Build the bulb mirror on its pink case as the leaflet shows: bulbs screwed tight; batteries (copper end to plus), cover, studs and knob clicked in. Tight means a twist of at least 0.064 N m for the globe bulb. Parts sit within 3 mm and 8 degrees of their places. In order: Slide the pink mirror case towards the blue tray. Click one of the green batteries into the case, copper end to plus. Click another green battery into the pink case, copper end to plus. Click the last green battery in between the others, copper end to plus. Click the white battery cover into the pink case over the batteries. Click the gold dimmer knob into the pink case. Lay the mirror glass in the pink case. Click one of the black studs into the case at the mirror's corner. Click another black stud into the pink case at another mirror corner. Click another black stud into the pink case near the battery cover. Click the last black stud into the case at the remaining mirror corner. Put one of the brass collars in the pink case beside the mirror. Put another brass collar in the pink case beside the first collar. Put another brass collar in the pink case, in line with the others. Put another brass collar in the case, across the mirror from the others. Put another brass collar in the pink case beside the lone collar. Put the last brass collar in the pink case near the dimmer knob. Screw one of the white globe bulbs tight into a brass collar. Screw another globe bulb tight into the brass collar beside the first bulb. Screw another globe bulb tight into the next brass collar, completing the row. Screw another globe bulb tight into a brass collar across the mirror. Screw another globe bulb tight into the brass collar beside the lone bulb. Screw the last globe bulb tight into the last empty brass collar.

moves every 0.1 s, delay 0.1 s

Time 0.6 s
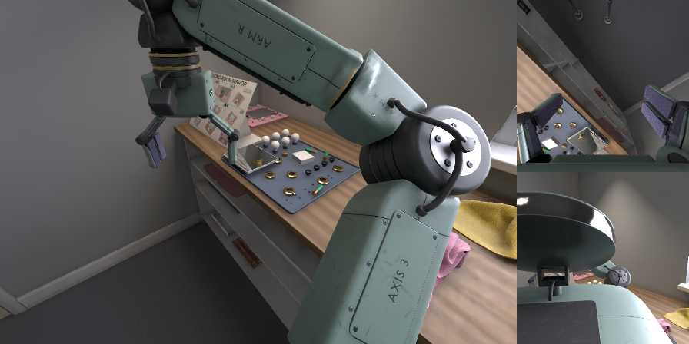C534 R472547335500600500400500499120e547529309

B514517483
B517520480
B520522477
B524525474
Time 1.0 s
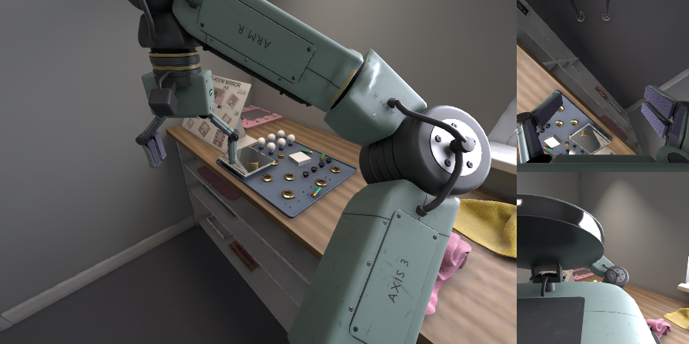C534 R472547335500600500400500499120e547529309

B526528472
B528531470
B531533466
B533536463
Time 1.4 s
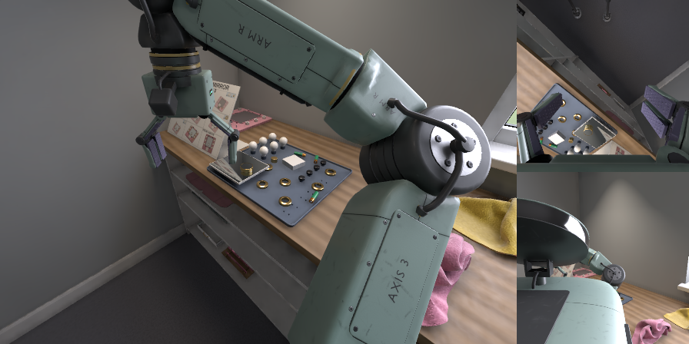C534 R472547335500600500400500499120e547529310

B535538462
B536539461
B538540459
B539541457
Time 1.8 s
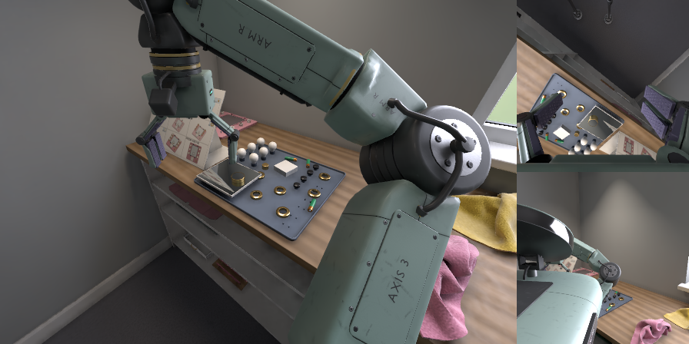C534 R472547335500600500400500499120e547529309

B540543456
B542544454
B543545453
B544546453
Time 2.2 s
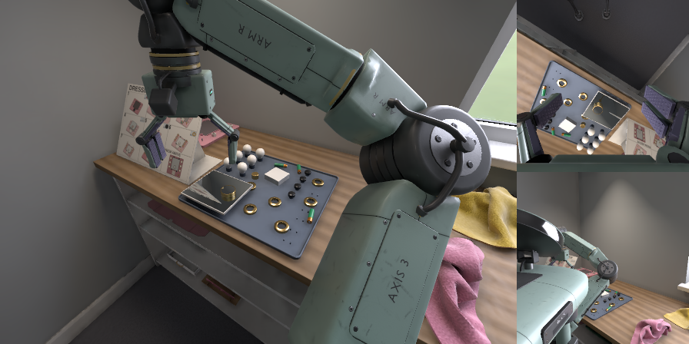C534 R472547335500600500400500499120e547529309

B543546454
B543546453
B543545453
B542544454
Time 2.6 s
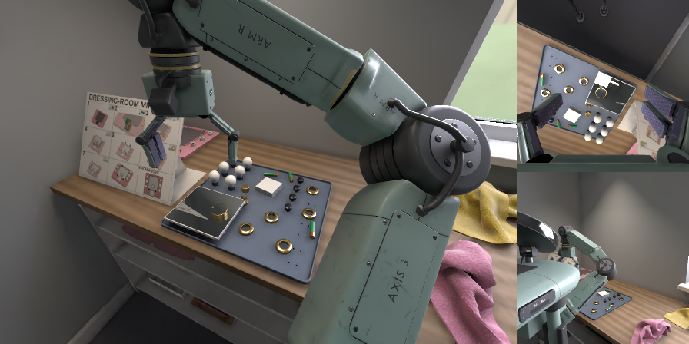C534 R472547335500600500400500499120e547529309

B542544455
B541544455
B540542457
B538540459
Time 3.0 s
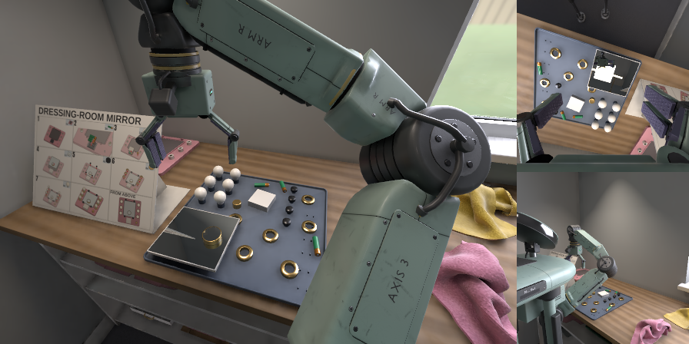C534 R472547335500600500400500499120e547529309

B536539460
B535539461
B533535464
B531533467
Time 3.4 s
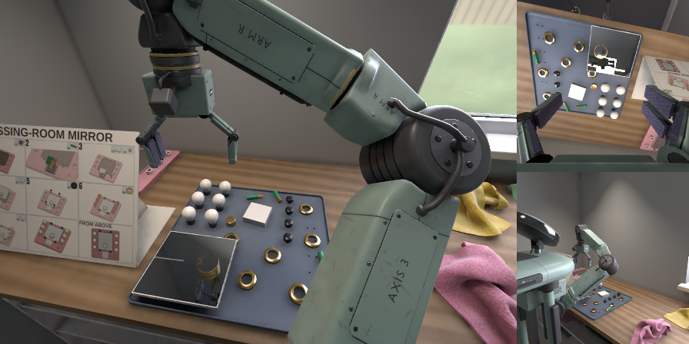C534 R472547335500600500400500499120e547529309

B529531468
B526529471
B524526473
B520523477
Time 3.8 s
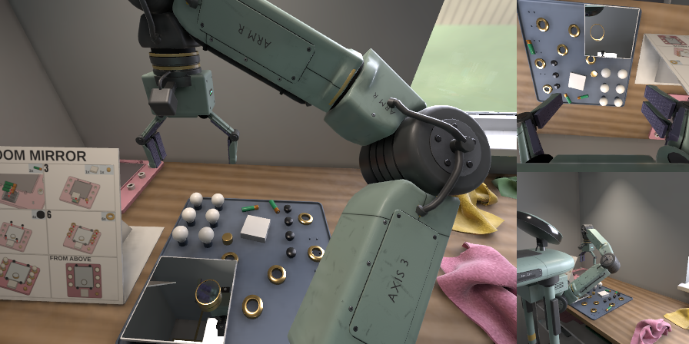C534 R472547335500600500400500499120e547529309

B518520480
B515517483
B513514486
B509511489
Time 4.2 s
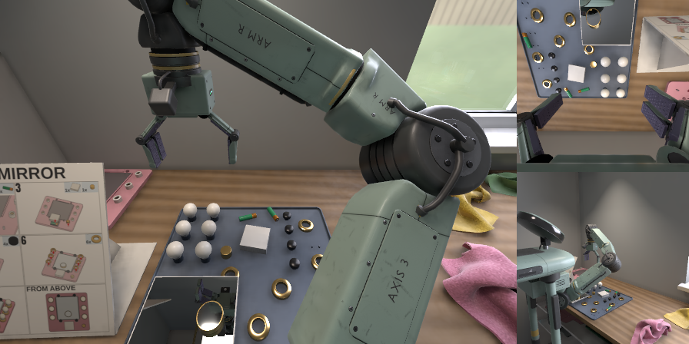C534 R472547335500600500400500499120e547529309

B506507493
B504504496
hold
hold
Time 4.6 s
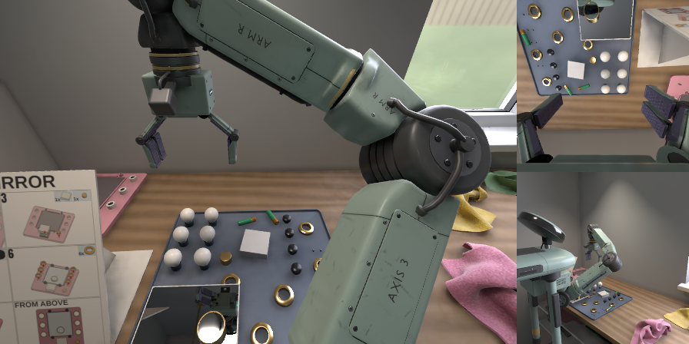C534 R472547335500600500400500499120e547529309

hold
R484505506500509500460
R467512513500519500460
R452517519500527500460e464494519
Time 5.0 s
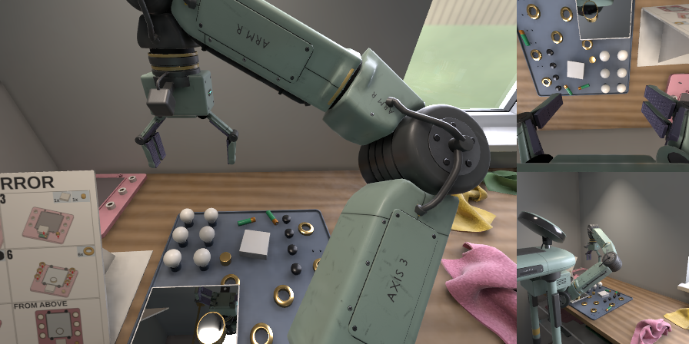C534 R468548337500600500400500508119e542527310

R444519522500532500460e455502528
R439522524500534501460e450505529
R437522525501535501460e446510529
R439521524501535501460e444518529
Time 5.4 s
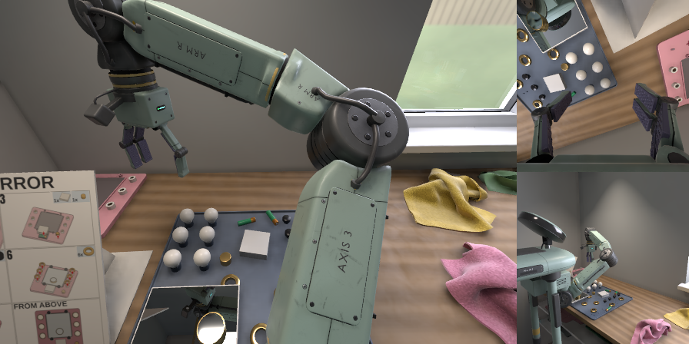C534 R445556345501600499414501550089e522528321

R437523525501536501460e440521526
R437523525501535500461e440515515
R437523524501536500500
R439526523502538501500
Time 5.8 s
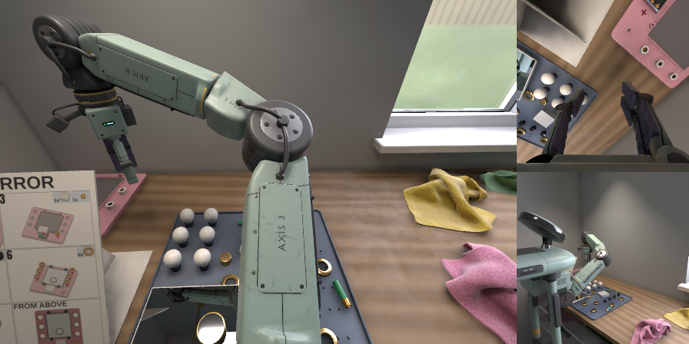C534 R420565356501600499449502586052e496535329

R444530522502539501500
R454534518502530501500
R465536514501518501500
R478537509501508501500
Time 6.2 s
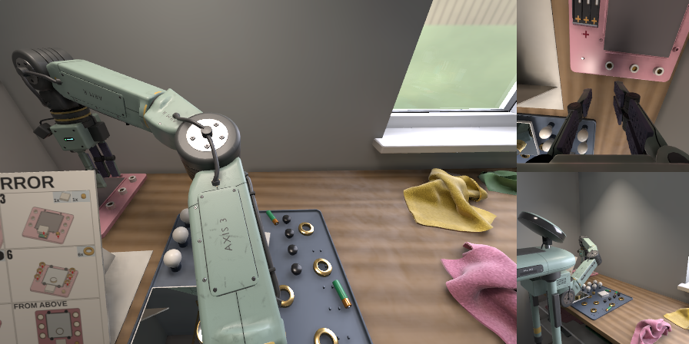C534 R400576363501600499491501600036e479539329

R487535506
R494523503
hold
hold
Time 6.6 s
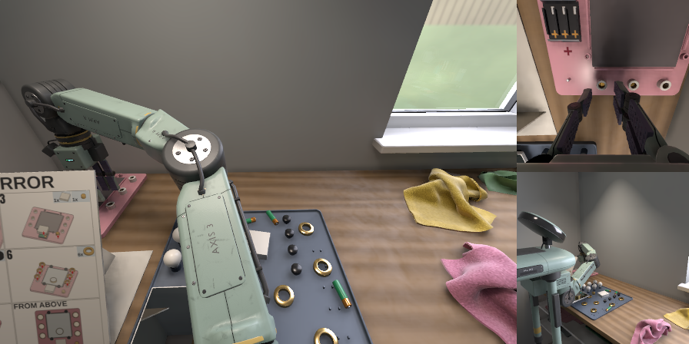C534 R394589366501600499498501600036e475546330

R500500500
hold
hold
hold
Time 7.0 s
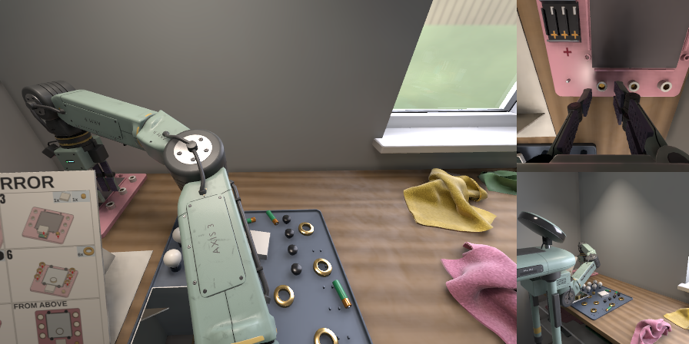C534 R394589366500600500498500600036e475546330

R500508499
R500517499
R500520499
R499516499
R499514499
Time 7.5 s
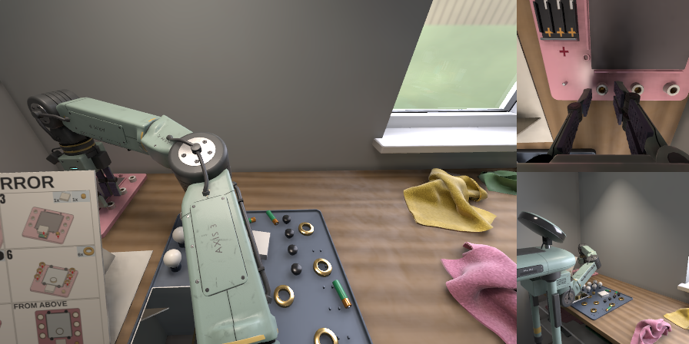C534 R394595365500600500498500600036e476548332

R500513500500500500473
hold
R500503500
hold
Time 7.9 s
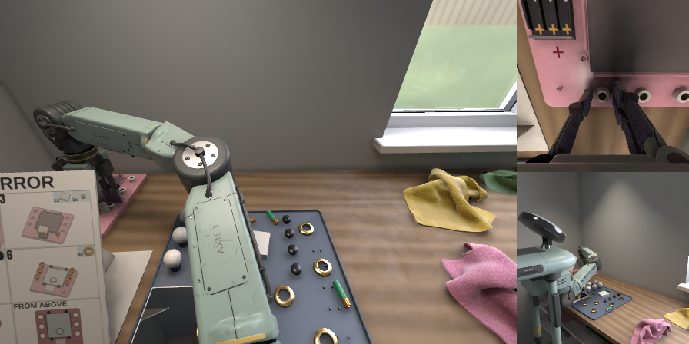C534 R393600365500600500498500600030e477550333

hold
hold
hold
hold
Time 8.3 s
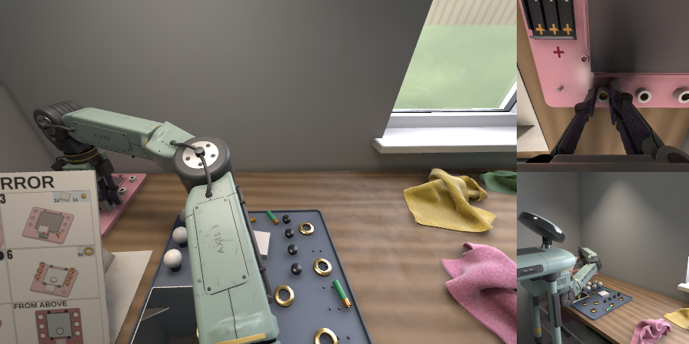C534 R393600365500600500498500600021e477550333

hold
hold
R510500499
R520500498
R528500497
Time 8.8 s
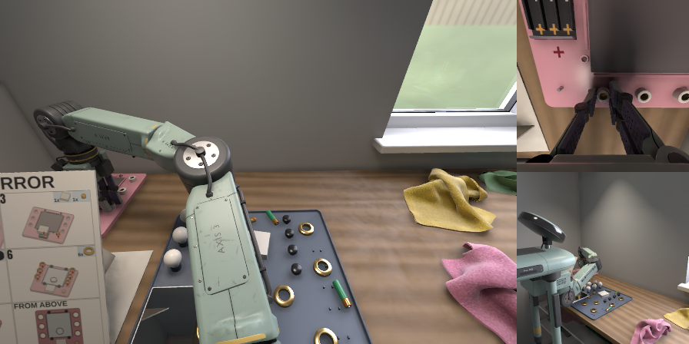C534 R395600365499600500498500600021e482549334

R529500497
R529500497
R530500497
R529500497499499498500
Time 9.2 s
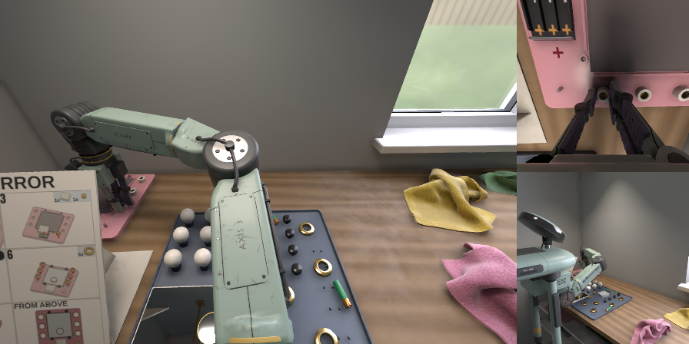C534 R406600364499600501498499600021e493547335

R528500496
R529500496
R529500496
R529500497e526503500
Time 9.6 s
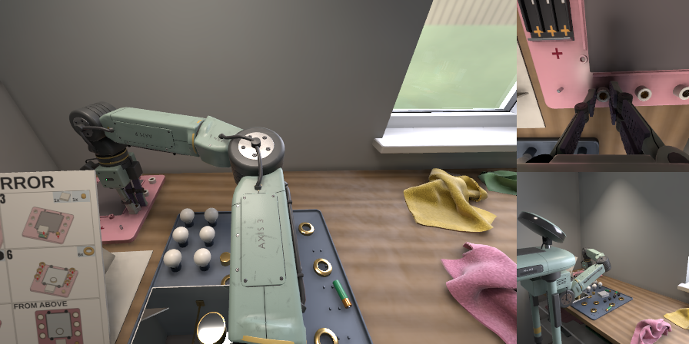C534 R415600362499600500497500600021e501546335

R529500497e526510502
R528500497499499499500
R528500496499499499500
R525500497
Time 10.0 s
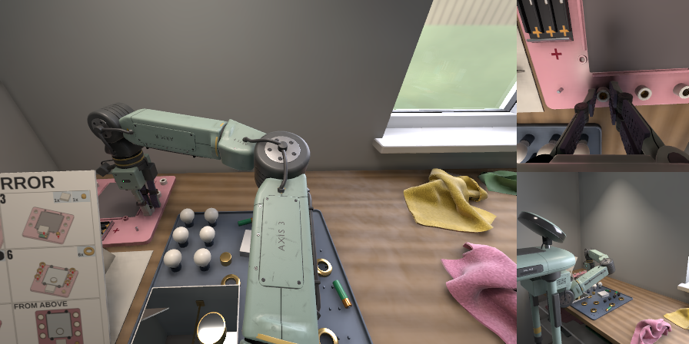C534 R425600361499600501496499600021e511549335

R521500497
R515500498
R511500499
R507500499
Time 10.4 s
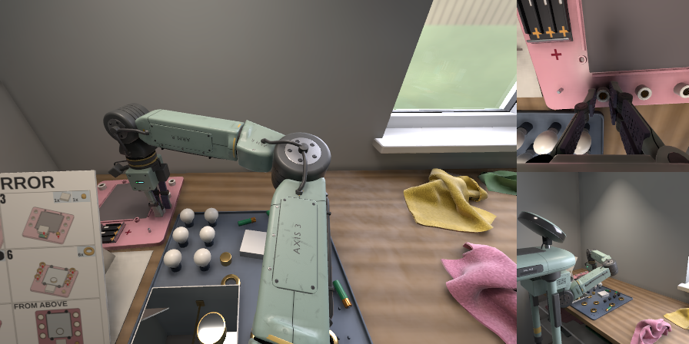C534 R432600360499600500496500600021e519549333

R505500500
hold
hold
R500500500500500500500
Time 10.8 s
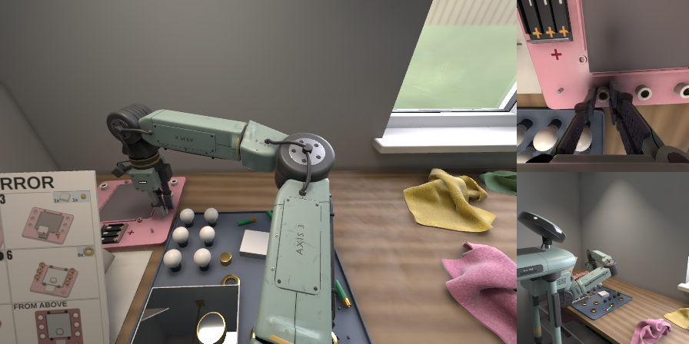C534 R434600360499600500496500600021e520549333

hold
hold
hold
R500500500500500500513
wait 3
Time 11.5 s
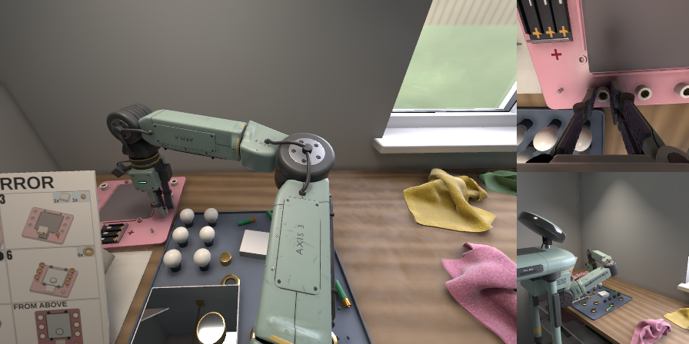C534 R434600360499600500496500600028e520549333

hold
hold
R502488500500499499500
R506477500500498499500
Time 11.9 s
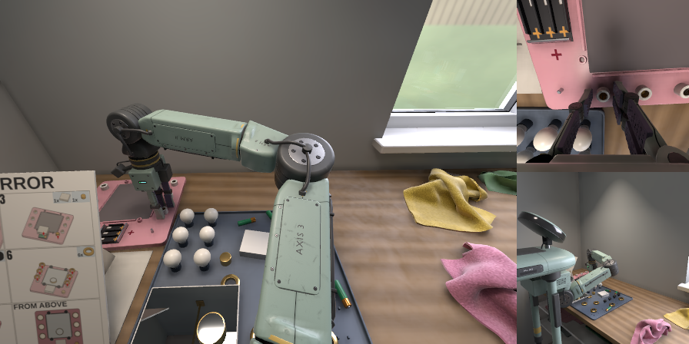C534 R434599360500600500496500600034e520549333

R518469498500496500500
R533469496500493500492
R548477494500491500500
R556486493500491500500
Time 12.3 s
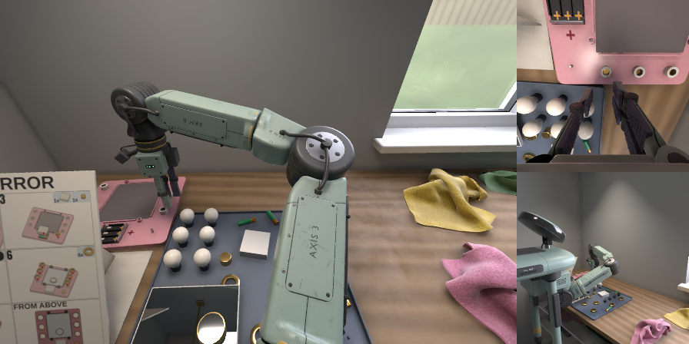C534 R443587359500600500488500599030e525544330

R560495493500491500500
R561498492499492499500
R562502492499492499500
R559505493499491499500
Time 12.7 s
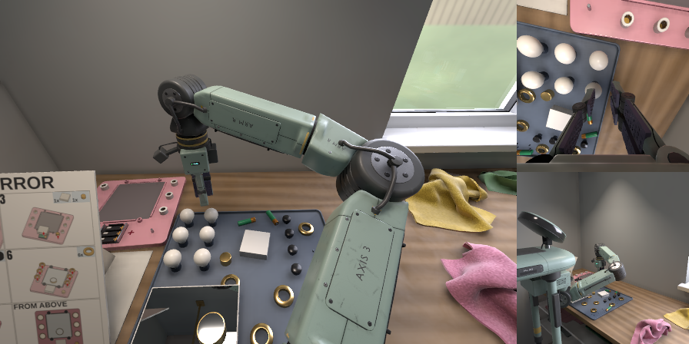C534 R468585356500600501476499597026e546546321

R554511493499492499500
R545516494499494500500e534512473
R533522496e524502475
R519524498e514501484
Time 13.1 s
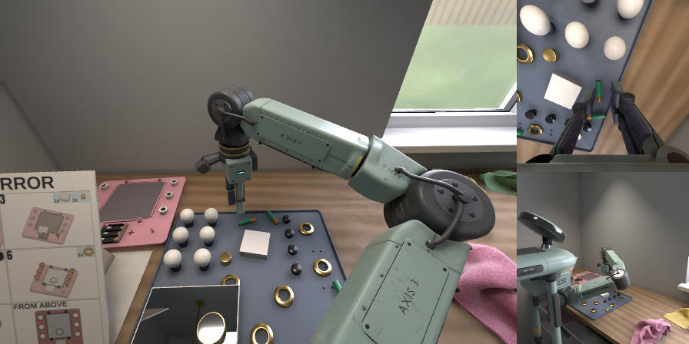C534 R489590353499600500466499594026e563552310

R509517499500500499500
hold
hold
hold
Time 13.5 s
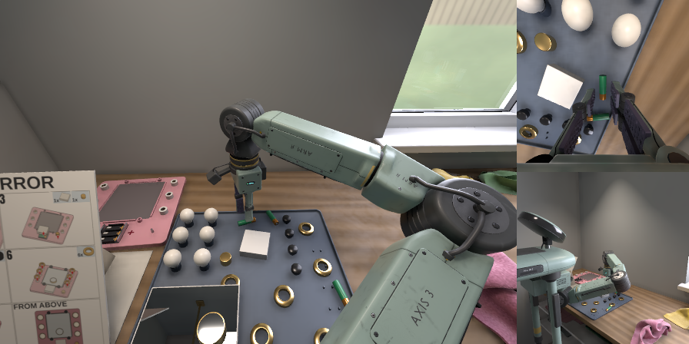C534 R493595353500600500466500594026e567552305

hold
R500510500
R500518500
R500519500
R500512499500500500483
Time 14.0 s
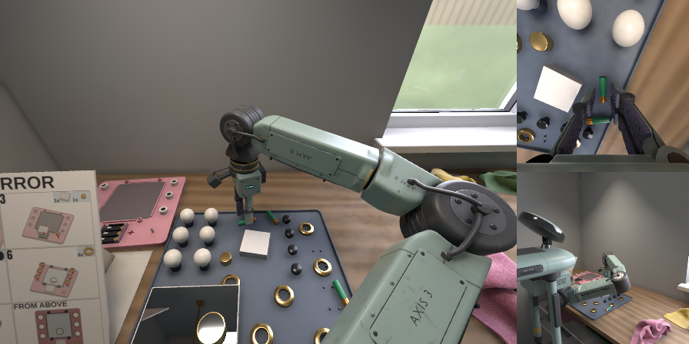C534 R493599353500600500466500594026e568554305

R500506500
hold
R500500500
hold
